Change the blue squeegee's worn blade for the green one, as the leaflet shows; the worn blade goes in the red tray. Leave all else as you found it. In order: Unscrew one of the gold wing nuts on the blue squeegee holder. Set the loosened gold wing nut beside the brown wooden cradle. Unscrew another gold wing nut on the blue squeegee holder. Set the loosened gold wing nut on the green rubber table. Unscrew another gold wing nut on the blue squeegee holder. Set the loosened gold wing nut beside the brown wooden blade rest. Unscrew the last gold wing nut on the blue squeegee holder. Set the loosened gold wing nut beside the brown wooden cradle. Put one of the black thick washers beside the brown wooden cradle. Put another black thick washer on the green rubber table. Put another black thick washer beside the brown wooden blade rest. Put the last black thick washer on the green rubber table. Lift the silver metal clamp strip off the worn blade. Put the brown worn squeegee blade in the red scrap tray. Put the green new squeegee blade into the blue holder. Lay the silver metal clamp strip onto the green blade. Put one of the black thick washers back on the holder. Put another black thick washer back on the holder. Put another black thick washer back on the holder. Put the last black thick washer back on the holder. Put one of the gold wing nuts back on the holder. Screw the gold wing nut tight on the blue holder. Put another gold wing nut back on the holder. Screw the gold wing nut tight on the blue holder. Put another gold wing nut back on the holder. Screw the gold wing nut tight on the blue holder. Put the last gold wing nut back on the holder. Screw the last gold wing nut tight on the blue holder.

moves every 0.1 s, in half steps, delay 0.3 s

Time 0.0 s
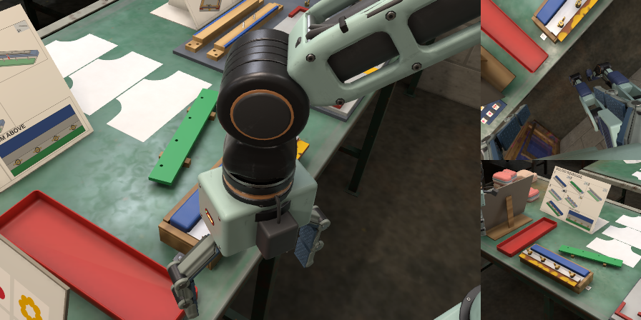C545 R506619318502600500589498545138e578501309

hold
B501498502
B505493505
B510487510
B514480516
B518475521
B521471523
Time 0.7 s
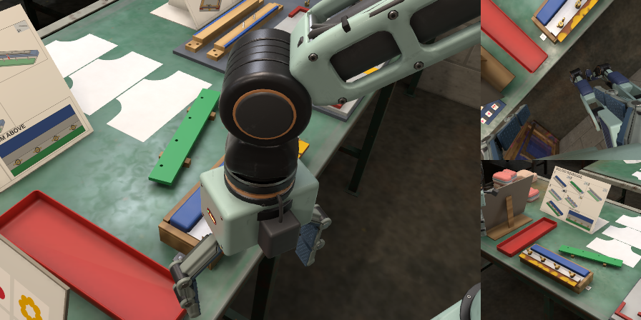C545 R507619319502600501589498546138e579501311

B524468526
B524467526
B524467527
B523469526
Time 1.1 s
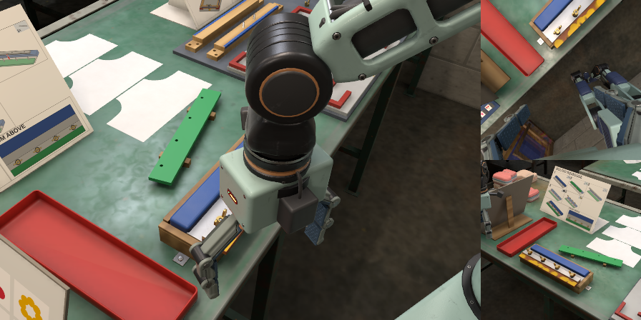C545 R512619326502600501586498551138e583501322

B521472524
B518476520
B514481515
B509487510
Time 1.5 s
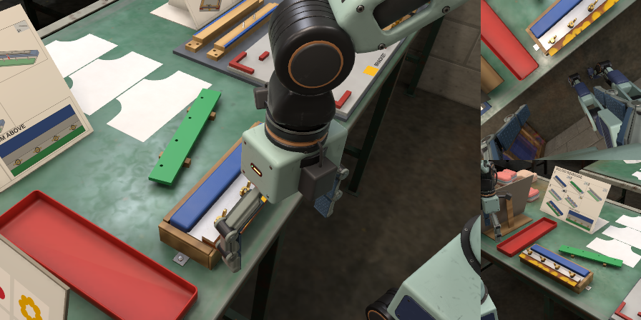C545 R517619336502600501581498558138e588501337

B504493505
hold
hold
hold
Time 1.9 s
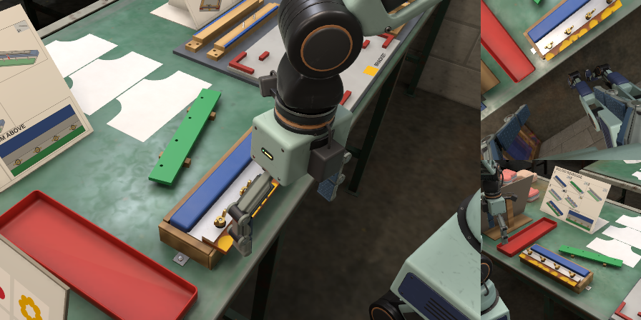C545 R519619341502600501579498561138e591501347

hold
R499502504500504500460
R487514516500520500460
R474530533500540500460
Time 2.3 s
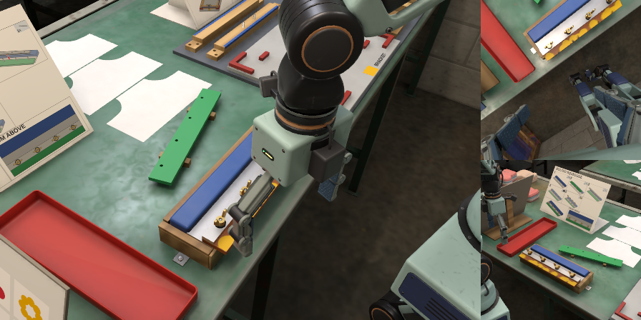C545 R519619341502600501579498561138e591501347

R461546551500560500460
R451556565501576503460
R447558569501582503460
R447560569501584503460
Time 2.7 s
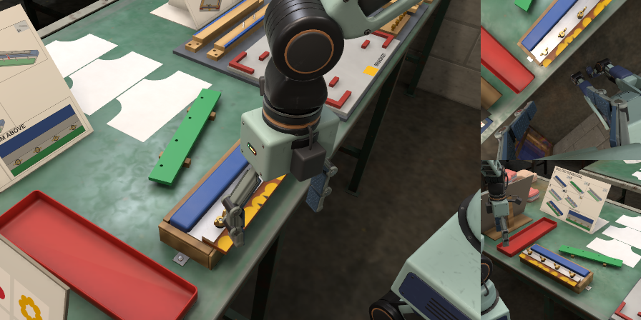C545 R515623346502600500590498543108e587502351

R448560566501582503468
R454554562503574503500
R465544546503556503500
R477534532501538503500
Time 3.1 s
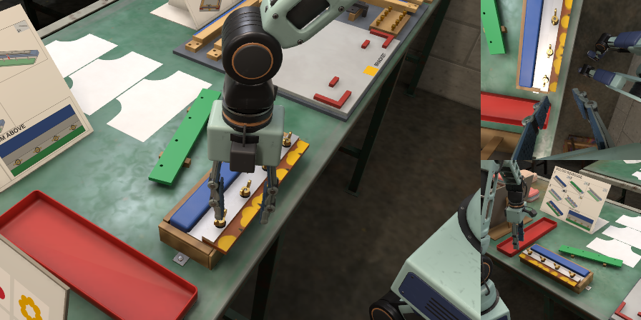C545 R505635359502600499599498490057e571507361

R487518516502518501500
R497504503502504501500
hold
hold
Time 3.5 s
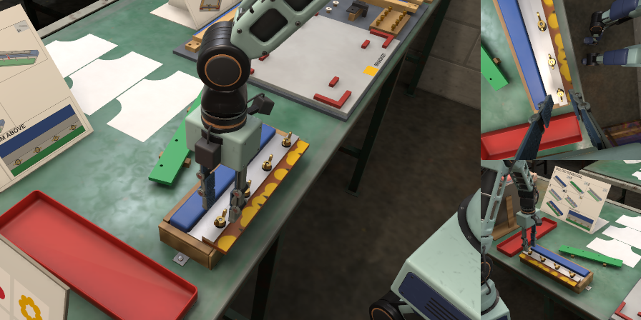C545 R497645370501600499585499447040e560513366

R501508498
R501516496
R501524496
R501528498
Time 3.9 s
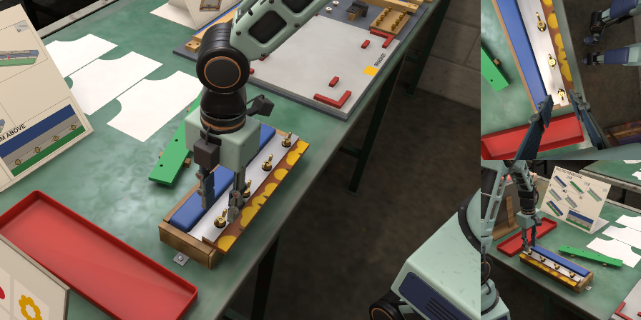C545 R497646370500600500585500447040e559514366

R500524500
R500512500
R500504500
R500502500
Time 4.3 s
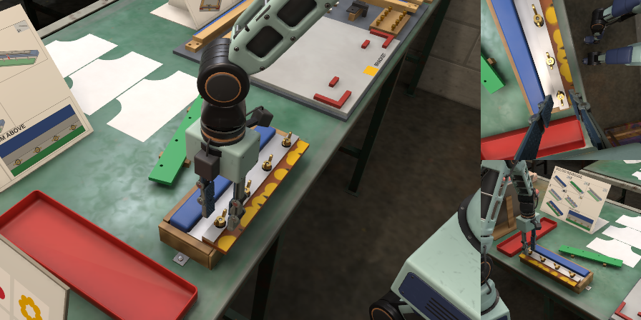C545 R497651370500600500585500447040e556516366

R500502500500500500460
R500500500
hold
hold
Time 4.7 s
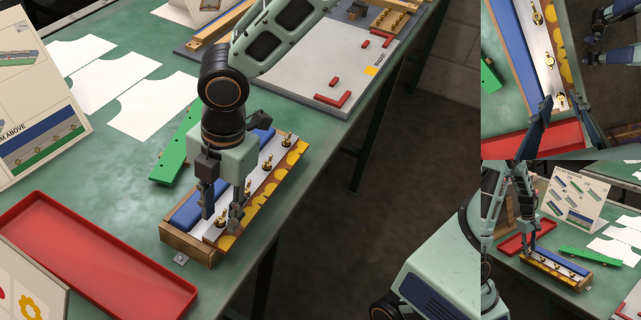C545 R497652370500600500585500447040e555516366

hold
hold
hold
hold
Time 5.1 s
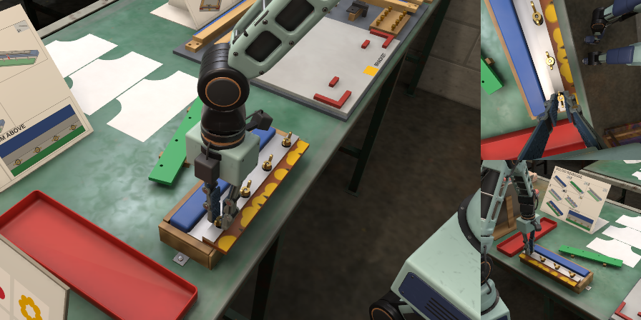C545 R497652370500600500585500447015e555516366

R500500500500452500500
R500500500499404502500
R500500500499386502500e510508540
R500500500500386500500
R500500500500384500500
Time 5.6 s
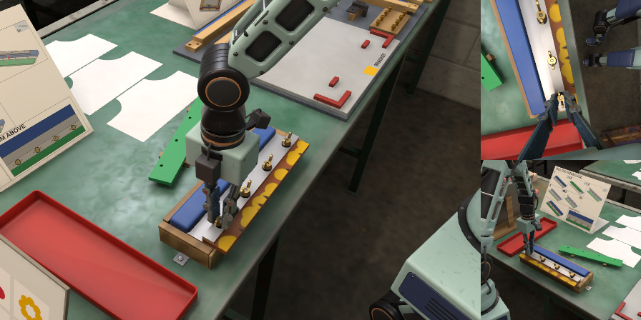C545 R497652370500600500587500451015e555516367

R500500500498384499500
R500500500498384499500e508514546
R500498500500386500500
R500498500500388500500
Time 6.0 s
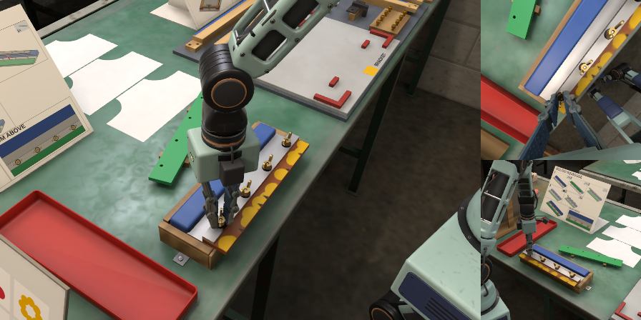C545 R497652370500600501590500544014e557518375

R500498500498386499500
R499498502498384499500e511524549
R499498502499384502500
R499498502499384502500
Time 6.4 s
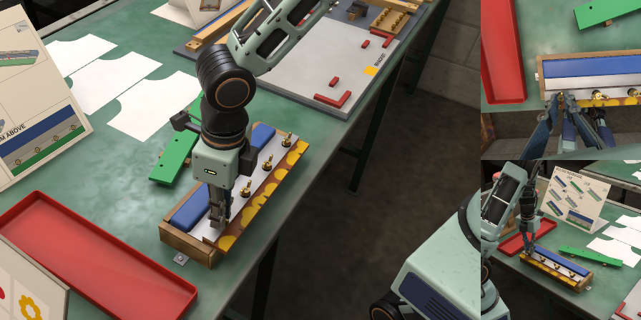C545 R497652370500600501524499597014e559521384

R502498501500386500500e510528545
R500498500500384500500
R500498500498384499500
R500498500498384499500
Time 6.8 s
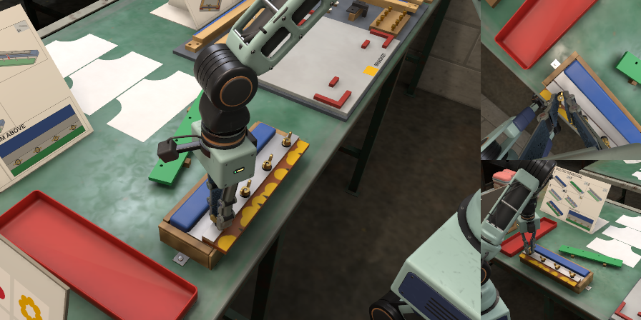C545 R497652370500600500441499581014e561526393

R500498500498384499500e509536542
R500498500499382502500
R500498500499384502500
R500498500498384499500e507540537
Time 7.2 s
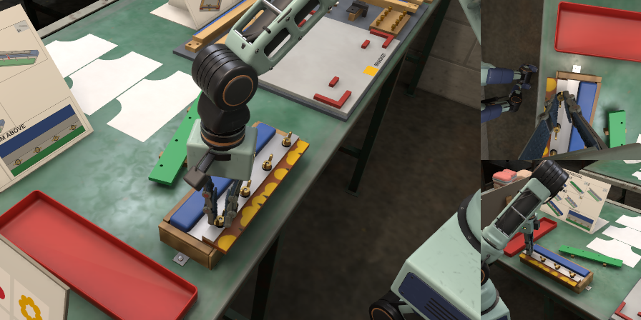C545 R497652370500600500400500506014e562533402

R500498500498386499500
R500498500500384500500
R503498499499392502530e506536528
R500498500499438502500
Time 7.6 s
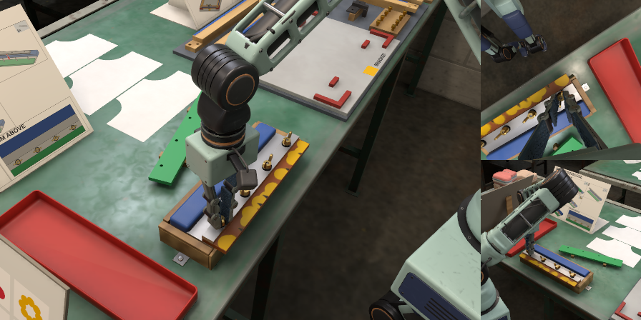C545 R497652370500600500431500427014e563541410

R500498500500492500500
R501500498500552500500
R501502498500596500500
R502500501500614500500e499466476
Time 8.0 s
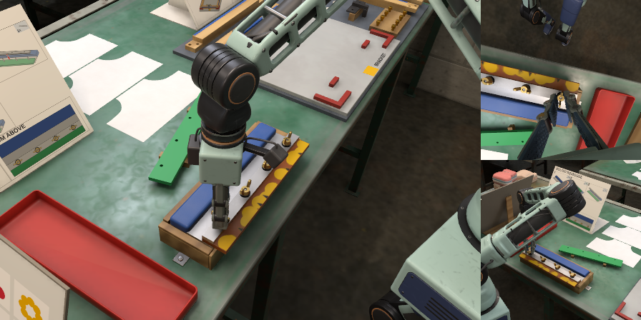C545 R497652370500600500496500400021e564548416

R500500500500618500500
R500500500500616500500
R500500500500616500500
R500500500500616500500e495468468
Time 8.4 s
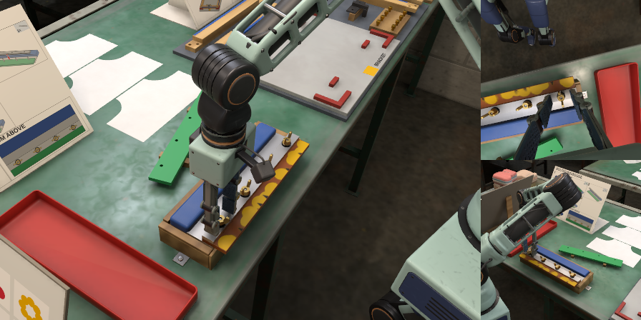C545 R497652370500600500440500420044e564542411

R500500500500616500500
R500500500500616500500
R501498498500616500500
R500498500500616500500e494472461
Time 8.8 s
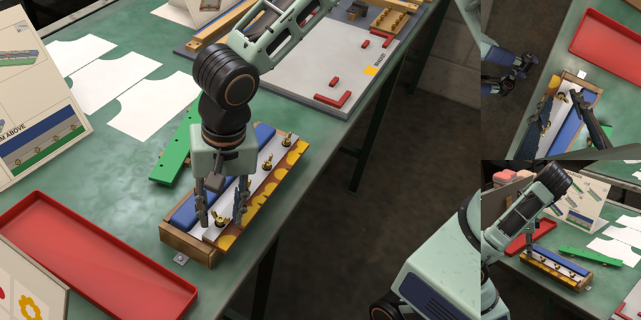C545 R497652370500600500400500496044e562534404

R500500500498616499500
R500500500498618499500
R500500500501616498500
R500500500501616498500
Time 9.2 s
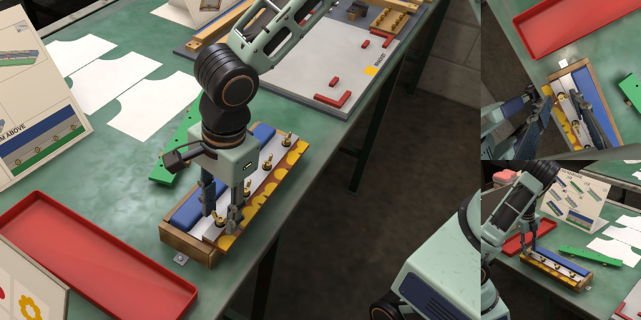C545 R497652370500600501434499575044e561527395

R500500500500614500500e493482463
R500500500502616501500
R500500500501614498500
R501500498500618500500
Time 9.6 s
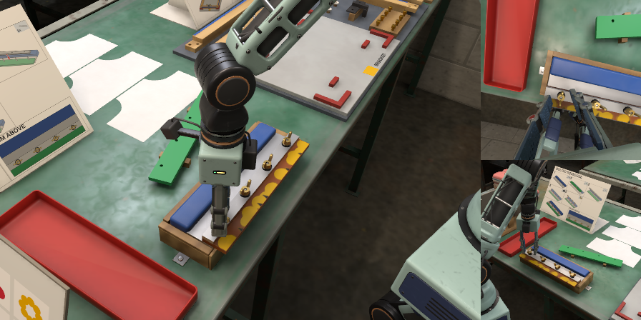C545 R497652370500600500517500599044e559522385

R500500500500618500500e495490464
R500500500500614500500
R500500500501616498500
R501500498501614498500
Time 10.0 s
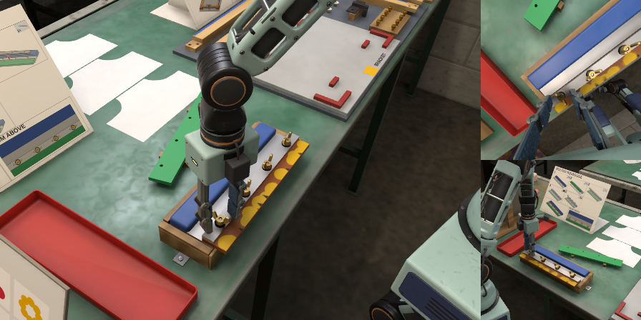C545 R497652370500600500588500548044e557518376

R500498500502616501500e493494467
R499500502502616501500
R502500501500612500460
R500500500501602498460
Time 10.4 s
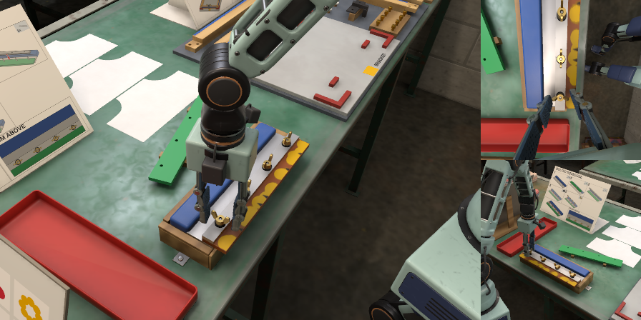C545 R497652370500600500593500463044e556517368

R500500500501584498460
R500500500500550500500
hold
R500498500500502500500
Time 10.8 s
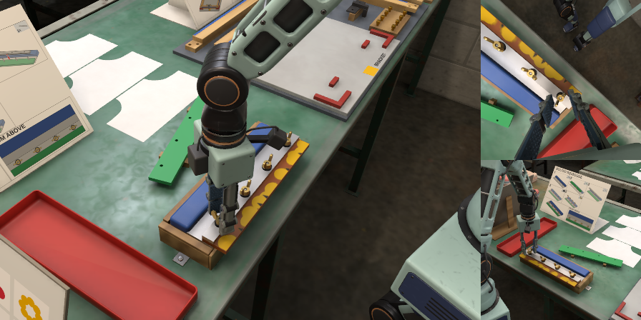C545 R497652370500600500534500406031e554516361

hold
hold
hold
hold
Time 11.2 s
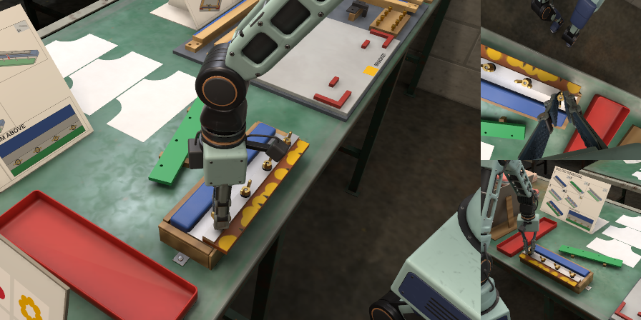C545 R497652370500600500512500401014e554516359

hold
hold
R501496498
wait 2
R500496500500450500500
R500496500500402500500
R500496500500386500500
R500496500500384500500
R500496500499386502500
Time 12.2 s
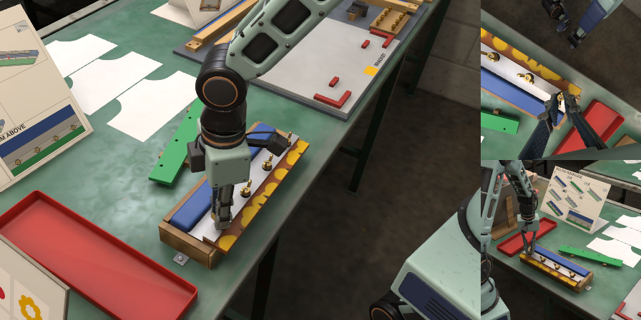C545 R497652370500600500537500407014e554516360

R500496500497384501500
R500496500498386499500e510506540
R500498500500386500500
R500496500500386500500
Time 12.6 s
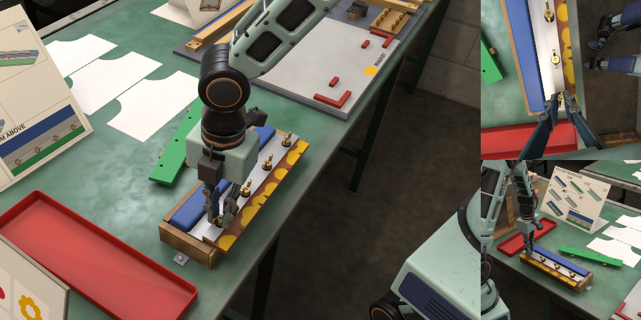C545 R497652370500600500595500469014e555516366

R500496500498386499500
R500496500498384499500e510512545
R500496500498386499500
R501496498497384501500
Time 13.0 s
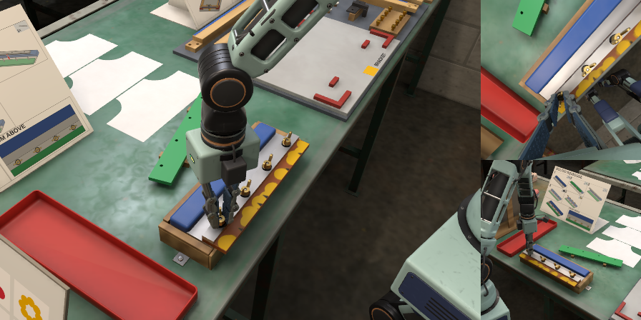C545 R497652370500600501585500553014e557518374

R501498498499384502500
R501498498500386500500e510520545
R500496500498384499500
R500496500497388501500
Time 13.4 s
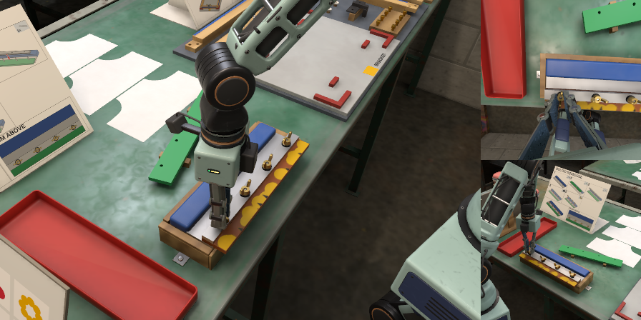C545 R497652370500600500513500599014e559521383

R500496500497384501500
R500498500500384500500
R500498500500386500500e508534544
R500496500498386499500
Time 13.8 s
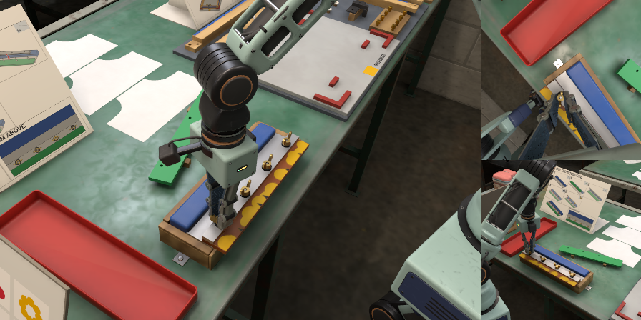C545 R497652370500600500432500574014e561525393

R500496500498384499500
R500496500497384501500
R503498499498384499500e508538540
R503496499500384500500
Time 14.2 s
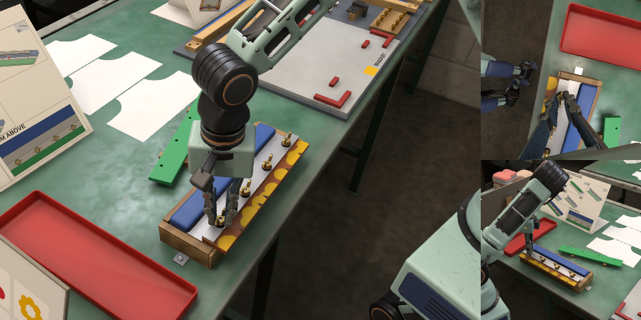C545 R497652370500600501400500506014e562532402

R500496500500386500500
R500496500500384500500e507540533
R500498500498394499530
R500498500498438499500
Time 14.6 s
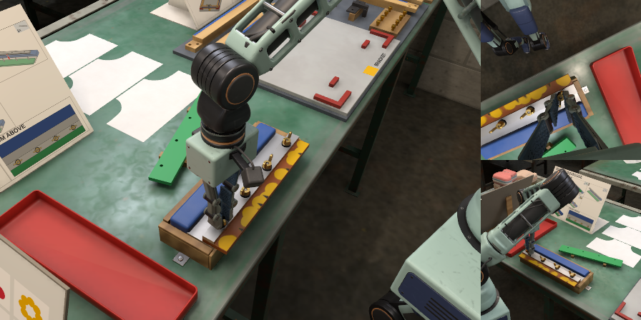C545 R497652370500600500440500420014e563540410

R502498501499492502500
R503500499500552500500
R503500499500598500500
R498500499500614500500e497466475
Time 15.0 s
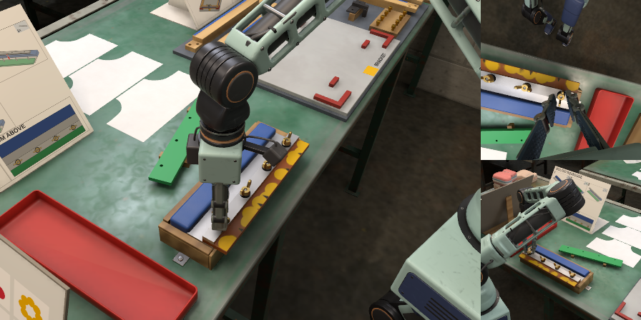C545 R497651370500600500496500400030e564547415

R500500500500616500500
R500500500500618500500
R501500498500616500500e496466466
R498500499500616500500
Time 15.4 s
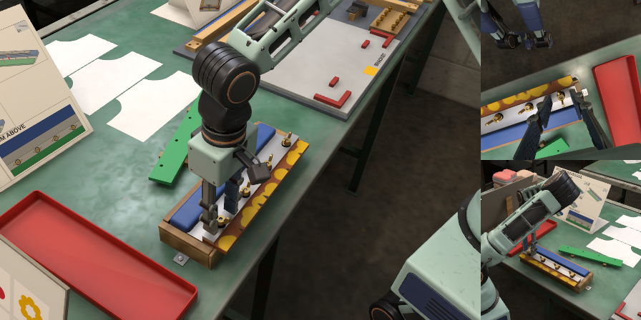C545 R497651370500600500431500427044e564541411

R499500502500614500500
R500498500500616500500
R501500498500618500500e494470461
R500500500500616500500
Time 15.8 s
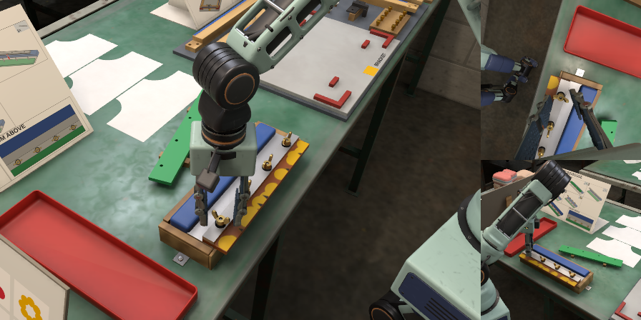C545 R497652370500600500400500507044e563533403

R502500501501616498500
R500498500500616500500
R498500499500616500500
R500500500500616500500e492482465
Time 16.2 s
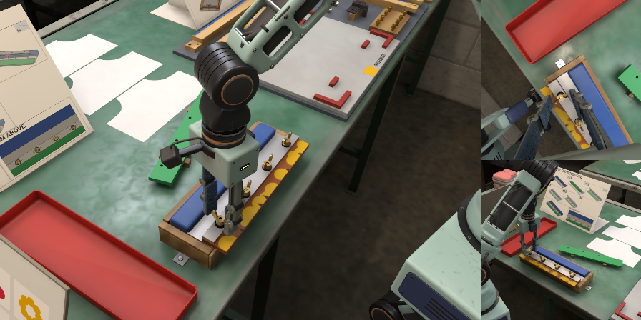C545 R497652370500600500443499583044e561526394

R500500500500616500500
R502500501500616500500
R500500500500614500500
R500500500500614500500
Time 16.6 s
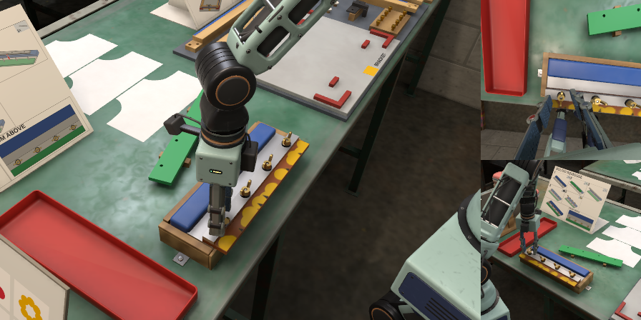C545 R497651370500600500529500596044e559521384

R500500500501618498500
R500498500501618498500e493492467
R500500500500616500500
R500500500500618500500
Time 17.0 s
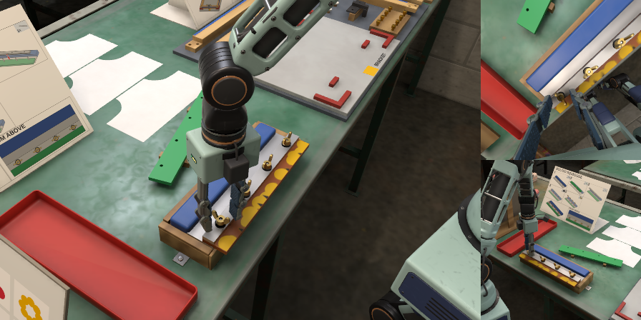C545 R497652370500600500592500539044e558518375

R501500498500616500500
R500500500503616499500
R500500500501614498460
R498500499500604500460
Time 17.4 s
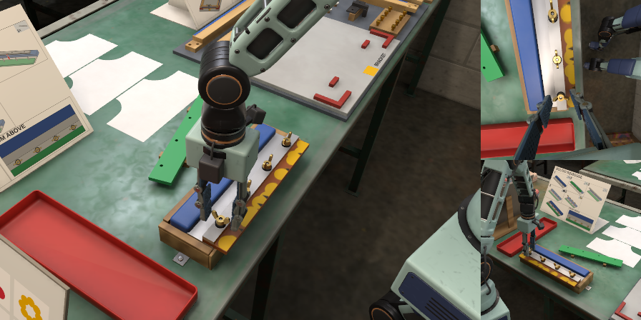C545 R497651370500600500588500453044e556516368

R500500500502584501460
R502500501502550501500
hold
R500500500500502500460
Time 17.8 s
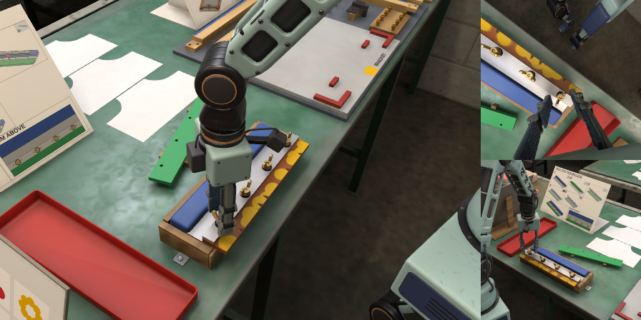C545 R497651370500600500526500403044e554515360

hold
hold
hold
hold
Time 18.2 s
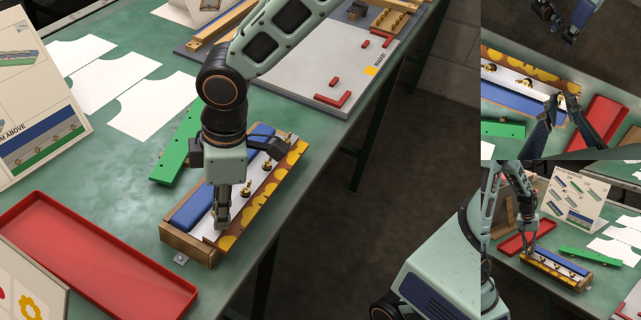C545 R497651370500600500512500401015e554515358

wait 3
R498502499
hold
hold
R498502499500450500500
R498500499500402500500
R500500500498384499500
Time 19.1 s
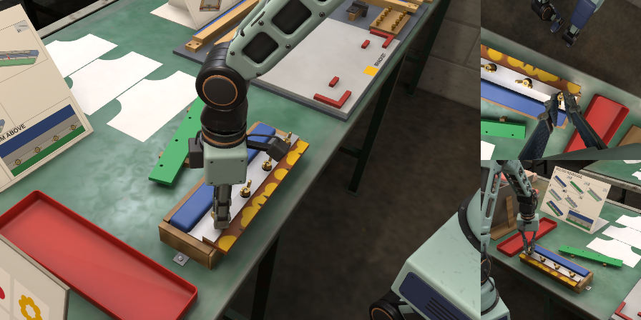C545 R497651370500600500512500401014e554515358

R500500500498386499500
R500500500498384499500e508504540
R500500500498384499500
R500500500497384501500
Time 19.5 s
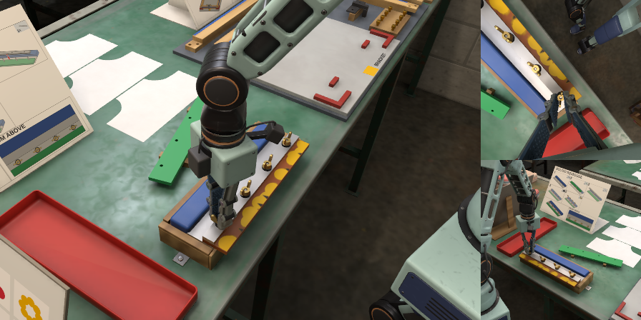C545 R497651370500600501555501417014e555516362

R500500500497384501500
R500500500500386500500e508510540
R498500499500386500500
R500500500498384499500
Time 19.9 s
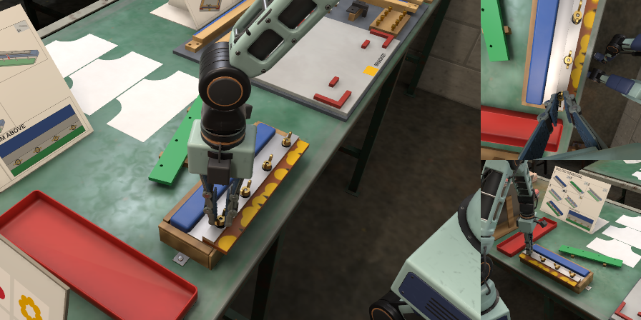C545 R497651370500600500600500502014e556516370

R500500500498386499500
R500500500497384501500
R498500499497386501500e510518547
R498500499498386499500
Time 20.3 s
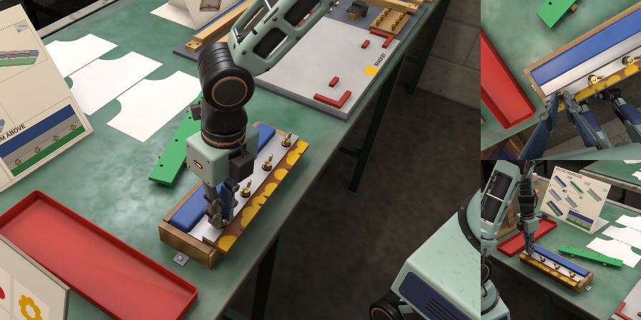C545 R497651370500600501563499577014e558519378

R498500499498384499500
R500500500499386502500
R500500500497386501500e511528547
R500500500498384499500
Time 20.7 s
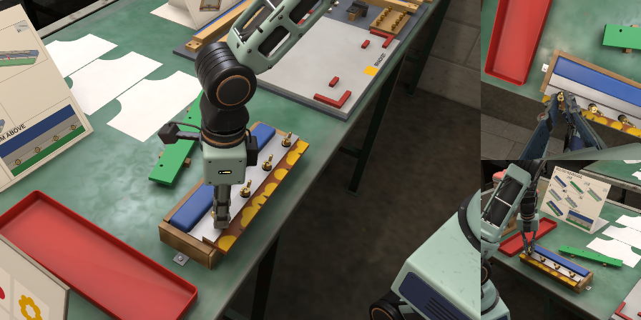C545 R497651370500600500480500598014e560522387

R500500500498386499500
R500500500500386500500e508534546
R500500500499384502500
R500500500497384501500
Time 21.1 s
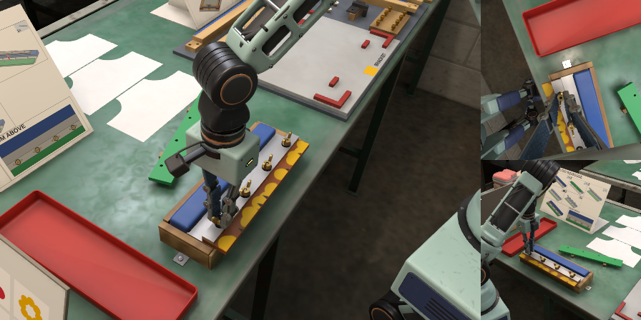C545 R497651370500600500412500548014e561528396

R500500500498384499500
R500500500500386500500
R500500500499386502500e507540537
R500500500498382499500
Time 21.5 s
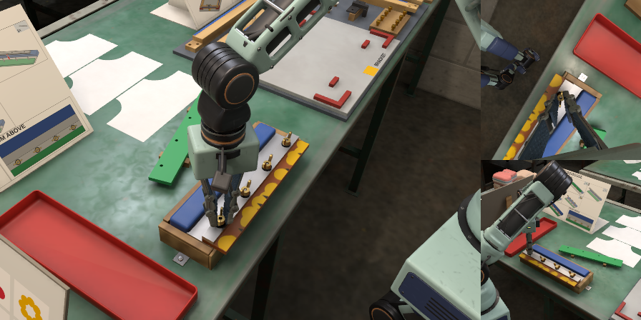C545 R497651370500600500407500462014e563535405

R500500500498392499530
R500500500499440502500
R500500500499492502500
R503500499498552499500e501488492
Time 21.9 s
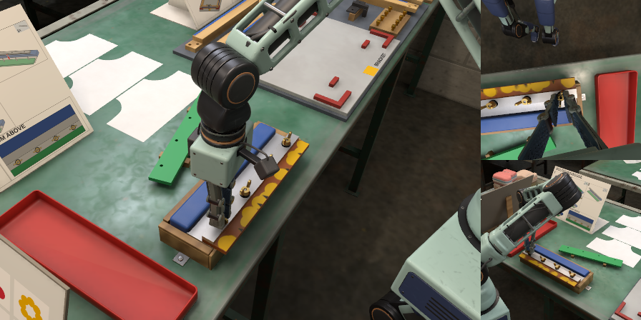C545 R497651370500600500470500405014e563544413

R501500498499596497500
R500500500501614498500e496466473
R500500500502616501500
R500500500500616500500
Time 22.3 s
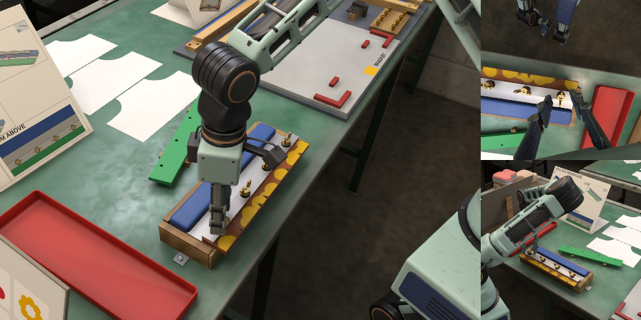C545 R497651370500600500479500402044e564544413

R501498498500618500500e497464464
R500500500500616500500
R500500500500616500500
R498500499500616500500
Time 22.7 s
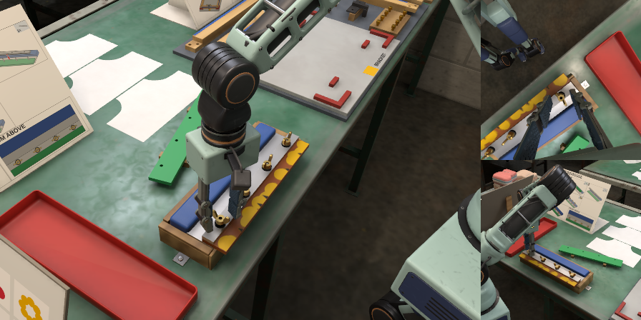C545 R497651370500600500411500454044e563536406

R498500499500616500500e492472460
R500500500501618498500
R502500501501616498500
R500498500500616500500
